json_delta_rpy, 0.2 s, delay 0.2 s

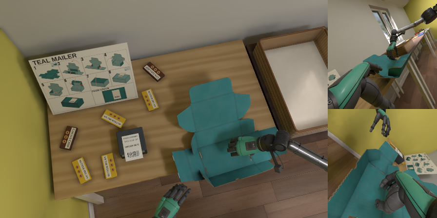R 529 103 880, 14 4 -99, -6 100 3, 35, tips 15 21 124, 21 71 125, 4 72 125, -12 73 122, -28 74 109. L 336 369 904, 37 -47 -80, -69 44 -57, 96, tips 15 10 123, 21 -104 125, 4 -104 125, -12 -105 122, -28 -101 104. Base. Camera 252 442 2121, 37 -2 -93, -5 -100 0

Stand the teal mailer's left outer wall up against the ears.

{"right": {"position": {"x": -21.1, "y": 1.1, "z": 1.8}, "rotation": {"roll": 5.6, "pitch": -0.9, "yaw": -10.8}, "grip": 0.24, "thumb": {"thumb_x": 0.1, "thumb_y": 1.5, "thumb_z": 0.0}, "index": {"index_x": 0.9, "index_y": 0.4, "index_z": 0.0}, "middle": {"middle_x": 0.0, "middle_y": -1.9, "middle_z": 0.0}}, "left": {"position": {"x": -2.4, "y": 4.1, "z": -1.8}, "rotation": {"roll": -0.7, "pitch": 1.5, "yaw": 0.5}}}
